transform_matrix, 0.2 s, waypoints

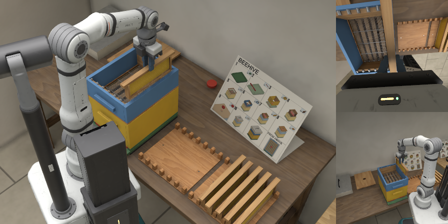R 213 -349 411, -1 0 -100, -96 -29 1, 21. Base. Camera -960 233 1552, 59 -34 -73, -49 -87 0
matrix: 0.290 -0.957 -0.006 0.213 -0.957 -0.290 -0.002 -0.349 0.000 0.006 -1.000 0.411; gripper: 0.021
base: 0.000 0.000 0.000

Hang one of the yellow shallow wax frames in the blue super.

matrix: 0.291 -0.957 0.001 0.269 -0.957 -0.291 0.001 -0.334 0.000 -0.001 -1.000 0.414; gripper: 0.000
